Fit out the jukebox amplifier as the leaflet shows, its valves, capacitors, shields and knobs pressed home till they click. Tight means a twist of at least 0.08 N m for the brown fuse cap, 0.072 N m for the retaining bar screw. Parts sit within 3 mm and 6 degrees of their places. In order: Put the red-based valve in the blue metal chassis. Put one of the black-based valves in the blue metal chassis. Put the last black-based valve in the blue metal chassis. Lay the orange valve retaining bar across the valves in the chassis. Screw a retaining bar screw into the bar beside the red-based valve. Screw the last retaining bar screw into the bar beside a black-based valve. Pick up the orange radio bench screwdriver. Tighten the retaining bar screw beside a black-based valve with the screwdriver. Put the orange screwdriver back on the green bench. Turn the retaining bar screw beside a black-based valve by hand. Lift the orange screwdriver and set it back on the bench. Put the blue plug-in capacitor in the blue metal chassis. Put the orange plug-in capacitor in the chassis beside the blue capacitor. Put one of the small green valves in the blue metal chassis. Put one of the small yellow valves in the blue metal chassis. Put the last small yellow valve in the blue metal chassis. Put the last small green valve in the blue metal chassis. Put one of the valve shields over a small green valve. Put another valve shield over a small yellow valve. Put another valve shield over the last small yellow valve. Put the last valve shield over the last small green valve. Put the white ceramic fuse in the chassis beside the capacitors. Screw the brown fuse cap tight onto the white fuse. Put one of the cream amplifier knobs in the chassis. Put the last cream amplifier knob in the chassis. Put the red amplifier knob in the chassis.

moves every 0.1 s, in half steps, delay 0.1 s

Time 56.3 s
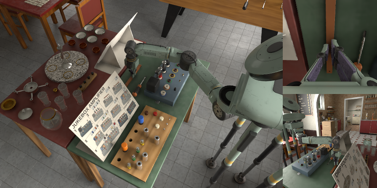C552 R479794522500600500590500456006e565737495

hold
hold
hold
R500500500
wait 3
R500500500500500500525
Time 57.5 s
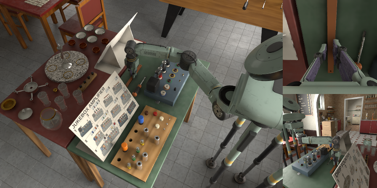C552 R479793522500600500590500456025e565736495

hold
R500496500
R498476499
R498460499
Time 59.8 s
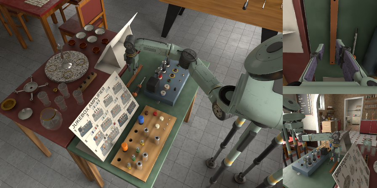C552 R479783522500600500590500456031e564732494

R521534506500502500500
R517544505e525514513
R508548502
R502538501
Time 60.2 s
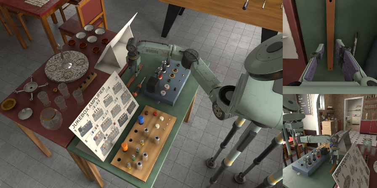C552 R482791523500600500589500455031e568735497

R502526501500500500477
R500512500
R500506500
hold
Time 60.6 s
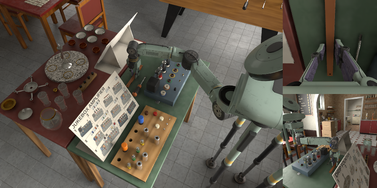C552 R482795523500600500589500455020e569737497

hold
hold
hold
R509482498
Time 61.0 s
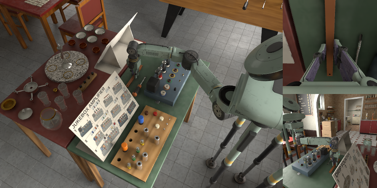C552 R482795523500600500589500455019e569737497

R523458500
R541426501e542458512
R562402501e560444515
R584388499e577444516
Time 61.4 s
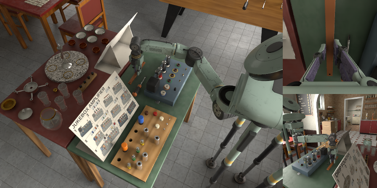C552 R491780523499600501589501455019e578729500

R596392498e584446511
R600396499e588446506
R600406499497502497500e585454499
R598434499e585468499
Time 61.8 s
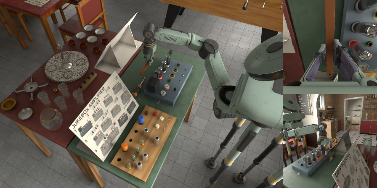C552 R512758522499600501589501455019e598718501

R598462501498502499500e588482498
R583486501
R565498500
R542510499499500498500
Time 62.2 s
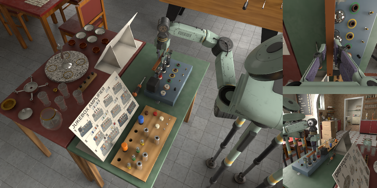C552 R530753522499600500589501454019e615717501

R525516499
R513512499
hold
hold
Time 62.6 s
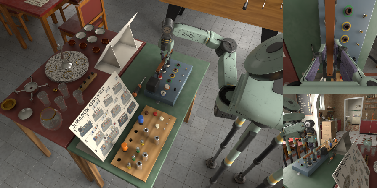C552 R534756522500600500589500454019e618718501

hold
R498502499502500509500
R499502498503500518500e538510498
R501502498504502516500
R502504501
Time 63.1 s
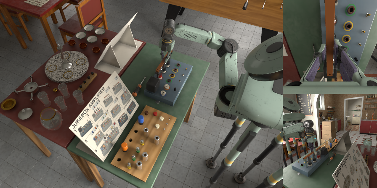C552 R533756522492600502588508454019e623720501

R501504504500500500500
R502502507
R503504505501500498500
R501506502502500499500
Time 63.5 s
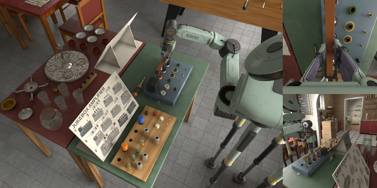C552 R534756522492600503588509454019e624720501

R502504501
R502504499
R505504497499500498500
R505504497497500495500
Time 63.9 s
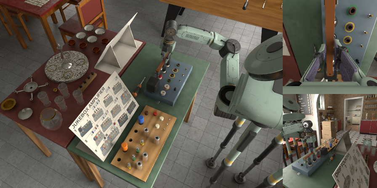C552 R534757522492600504588509454019e624720501

R502504499496500493500
R500502500495500488500
R498502499494500490500
R498502499498500493500
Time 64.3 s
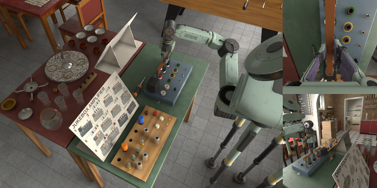C552 R534757522498600501589502454019e619719501

R498502499499500498500
hold
hold
R500500500500500500511
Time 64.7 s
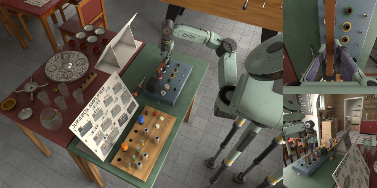C552 R534757522500600500589500454019e619719501

hold
R500498500
hold
hold
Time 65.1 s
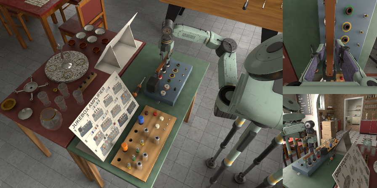C552 R534757522500600500589500454030e619719501

hold
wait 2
R500484500
R500470494e498480493
R499474473
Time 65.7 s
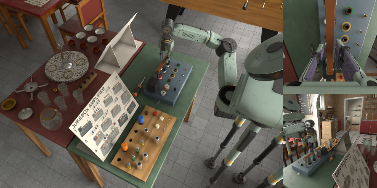C552 R534754522500600500589500454030e618717501

R500488448
R498496418e512488495
R499498394500500500490e512484493
R499502381e508486494
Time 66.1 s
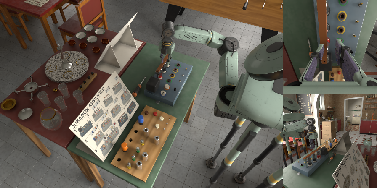C552 R533752505500600501589500454029e621714499

R499508373498502499500e500486494
R499522373e493488496
R497538372e483494501
R497554372e474496503
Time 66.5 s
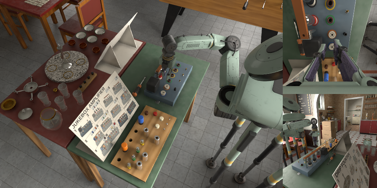C552 R533757477500600501588500453020e619711498

R499564373498502499500e460506507
R499570373e437532517
R497570370
R497568370
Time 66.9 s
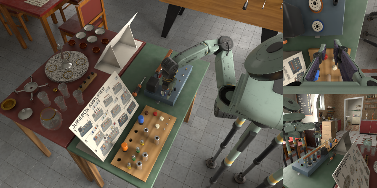C552 R532772449500600501588500452020e606714500

R498564375498502501500e396526500
R497554387e393530495
R498542404e405512483
R499530429e431498480
